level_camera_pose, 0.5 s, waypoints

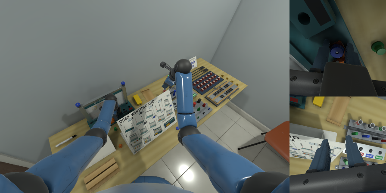R 136 570 553, -20 90 38, 52 -23 82, 33. L -226 880 494, 0 100 0, -5 0 -100, 33. Base. Head 0 52. Camera 918, 0 78 62, 100 0 0
R534642388480590538552477582033 L444720373500600500495500400033 B500500500 E500500

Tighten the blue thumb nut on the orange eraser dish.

L443720375500600500572500431033
